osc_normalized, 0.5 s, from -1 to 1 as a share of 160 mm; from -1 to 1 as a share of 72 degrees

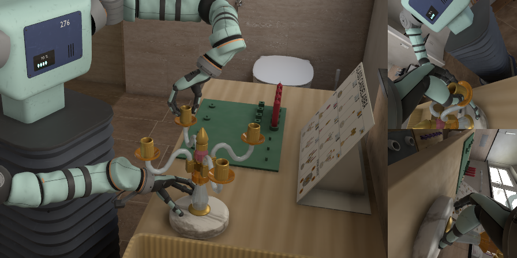R 468 35 37, 80 14 -59, -12 99 8, 79, tips 3 -6 103, 13 87 105, 3 84 106. L 403 121 247, 2 -3 -100, 67 74 -1, 26, tips 13 -19 104, 20 -57 105, 5 -59 105. Base. Camera 1036 -834 818, -47 74 -48, 84 55 2

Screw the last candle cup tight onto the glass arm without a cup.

[0.000, 0.000, 0.000, 0.000, 0.000, 0.000, -0.58, 0.000, 0.000, 0.000, 0.000, 0.000, 0.000, 0.000, 0.000, 0.000, 0.000, 0.000, 0.000, 0.000, 0.000, 0.000, -0.08, 0.000, 0.051, 0.001, 0.002, -0.066, 0.001, 0.000, -0.048, 0.001, 0.000, 0.000, 0.000]
